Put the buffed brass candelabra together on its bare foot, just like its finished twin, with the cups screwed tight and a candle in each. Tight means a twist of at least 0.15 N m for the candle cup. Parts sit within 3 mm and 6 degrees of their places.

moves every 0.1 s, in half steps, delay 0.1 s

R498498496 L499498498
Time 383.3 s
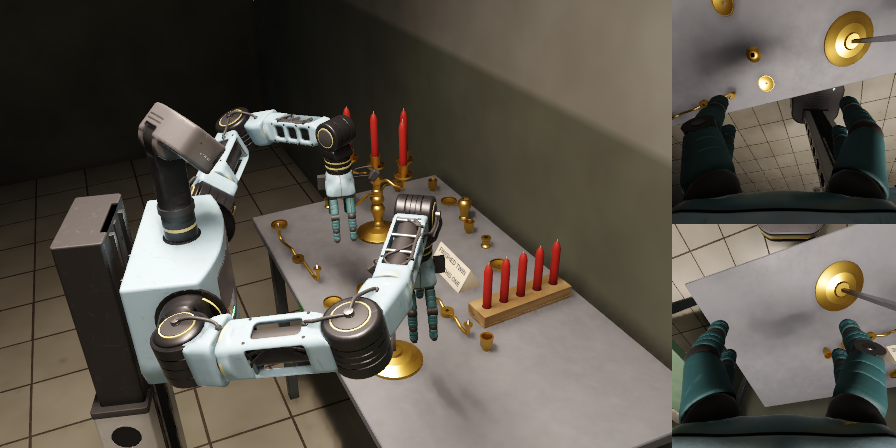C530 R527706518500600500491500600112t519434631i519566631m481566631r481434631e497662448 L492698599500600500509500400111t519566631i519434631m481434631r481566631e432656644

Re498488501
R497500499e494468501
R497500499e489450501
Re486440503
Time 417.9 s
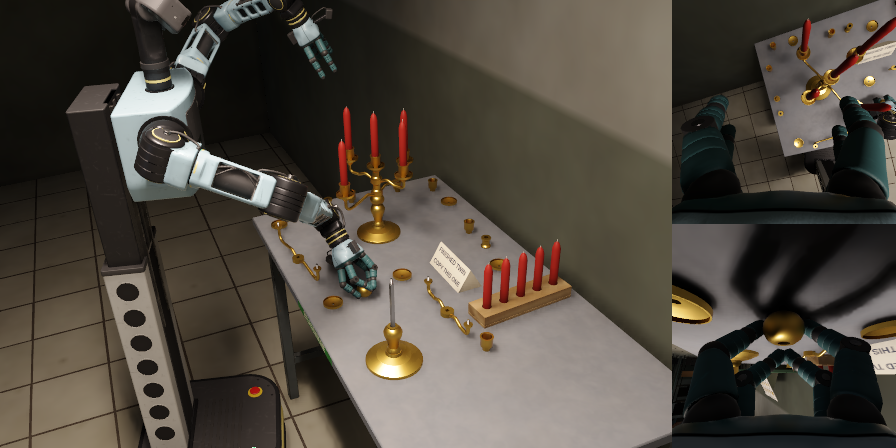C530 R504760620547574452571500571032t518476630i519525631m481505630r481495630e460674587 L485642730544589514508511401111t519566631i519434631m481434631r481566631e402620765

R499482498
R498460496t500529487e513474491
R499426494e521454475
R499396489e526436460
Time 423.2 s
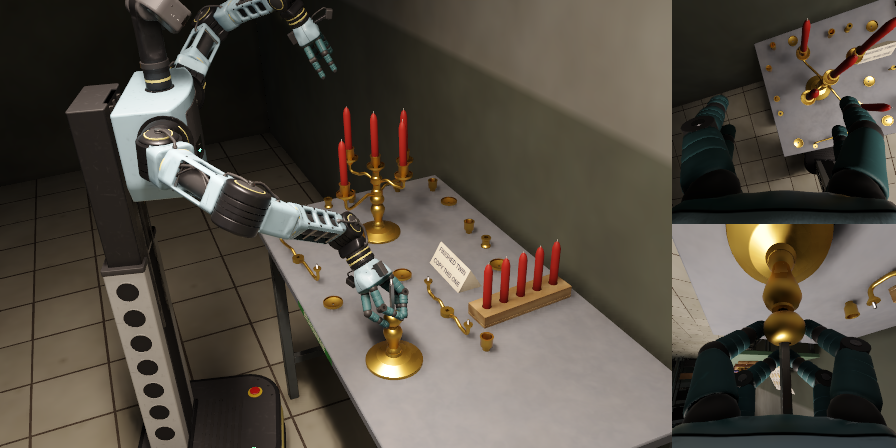C530 R519735554548575455571497571032t518477630i519525631m481505630r481496630e446651535 L485642730544589514508511401111t519566631i519434631m481434631r481566631e402620765

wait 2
Rt500515495i500473489m500478487r500521487
Rt500499500i500499500m500499500r500499500
Rt500498500i500502500m500502500r500498500
Rt500497500i500504500m500504500r500496500
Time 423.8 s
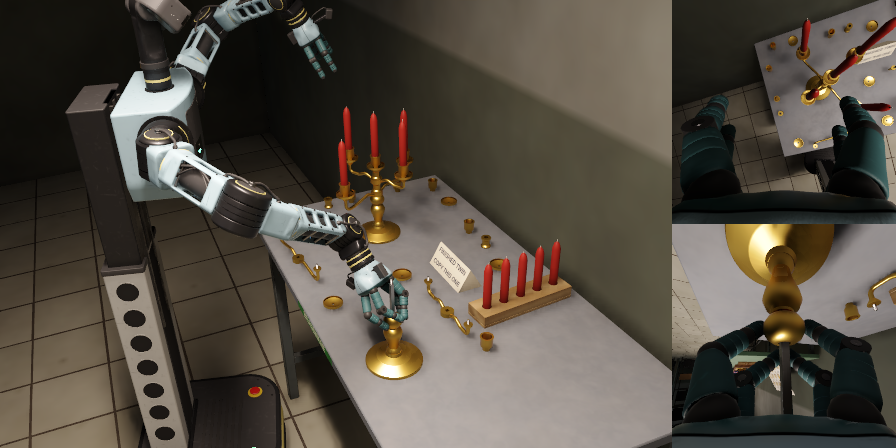C530 R519735554548575455571497571036t518474630i519527632m481506631r481493630e446651535 L485642730544589514508511401111t519566631i519434631m481434631r481566631e402620765

Rt500490500i500510499m500516500r500485500
Rt500483500i500514499m500526500r500474500
Rt500489501i500508500m500524501r500477501
Rt500499500i500501500m500515500r500485500
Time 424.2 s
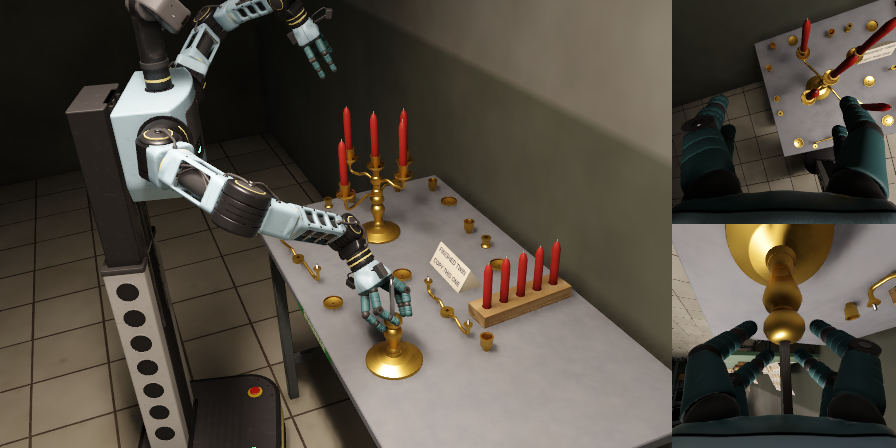C530 R519735554548575455571497571062t518460631i519538631m481528631r481472631e446651535 L485642730545588514508511401111t519566631i519434631m481434631r481566631e402620765

Rt500505500m500507500r500493500
hold
hold
Ri500499500
hold
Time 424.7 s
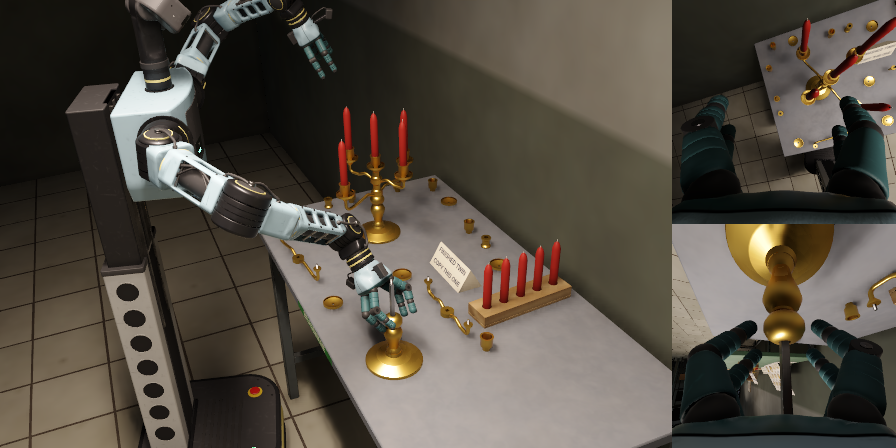C530 R519735554548575455571497571055t518465631i519536631m481534631r481466631e446651535 L485642730545589514508511401111t519566631i519434631m481434631r481566631e402620765

hold
R498482501
R498458501
R496422502501500502500
R494392506503502505500
R488370516507504508500e478452476
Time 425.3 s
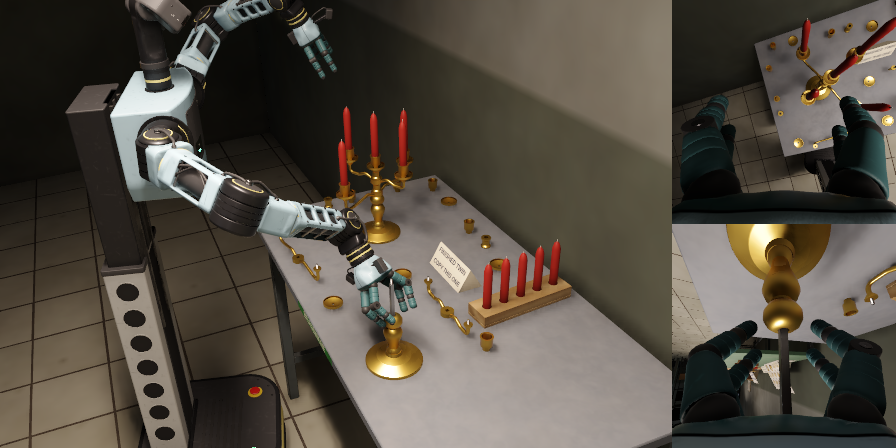C530 R519728555548575455571497571055t518465631i519535631m481534631r481466631e444648532 L485642730544589514508511401111t519566631i519434631m481434631r481566631e402620765

R480364529510506510500e482450485
R467376552511508512500e492454493
R452396574512508514500e505464504
R437432596513510516500e523472521
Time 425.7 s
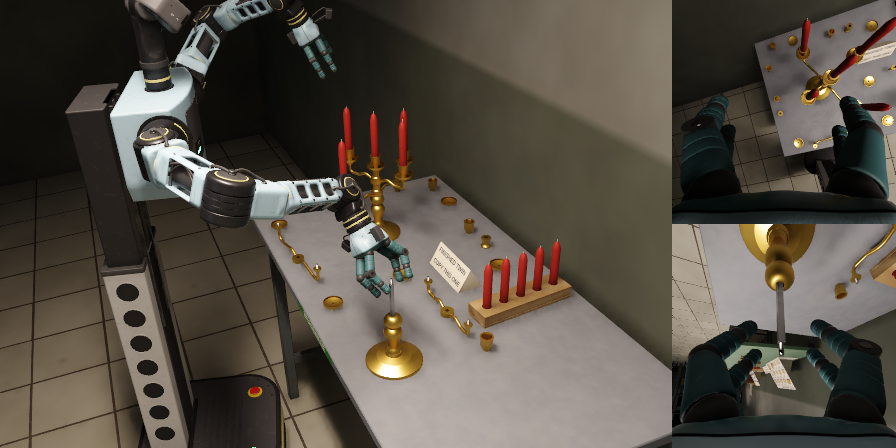C530 R516709560543580458573497569054t518465631i519535631m481535631r481466631e442641530 L485642730545588514508511401111t519566631i519434631m481434631r481566631e402620765

R427464613513510516500
R423494622513510516500
R423514625515508515500
R424528627515508515500
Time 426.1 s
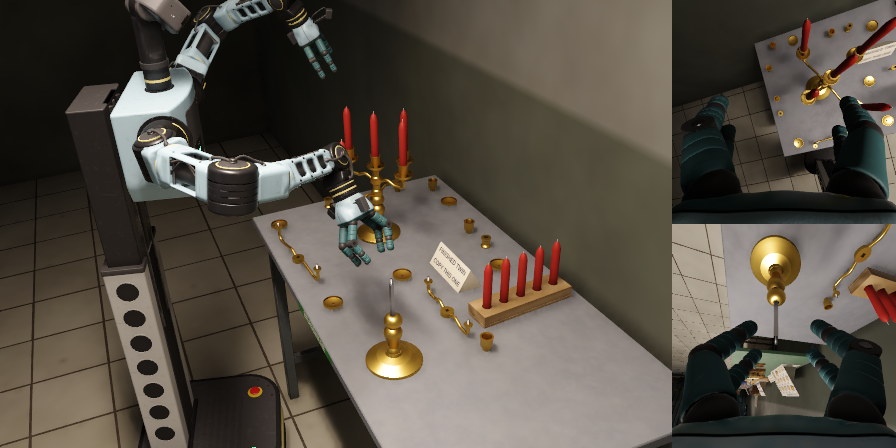C530 R505703576535585462576498565054t518465631i519535631m481535631r481466631e447639535 L485642730544589514508511401111t519566631i519434631m481434631r481566631e402620765

R424536628517508514500
R426542627515508515500e557520571
R428544626517510514500e554522573
R428548626517510514500e552526583
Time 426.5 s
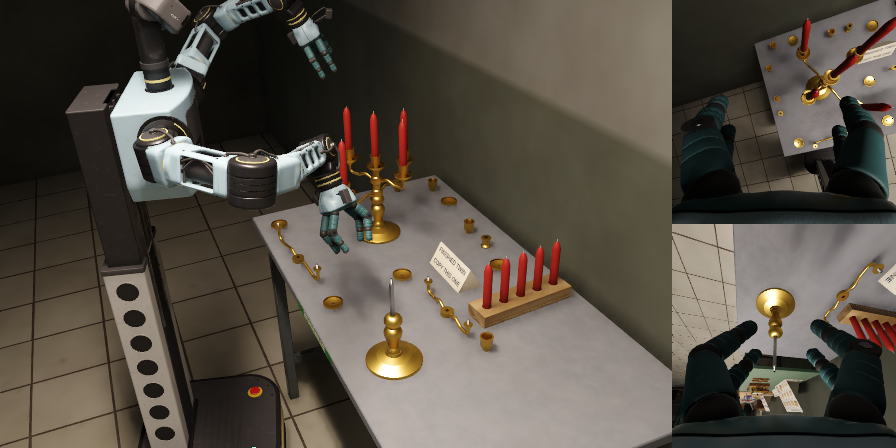C530 R494709596528590467579498561054t518465631i519535631m481535631r481466631e456642545 L485642730544588514508511401111t519566631i519434631m481434631r481566631e402620765

R430550625517510514500e547530581
R431552627517508514500
R432552626518508513500
R432554626518508513500
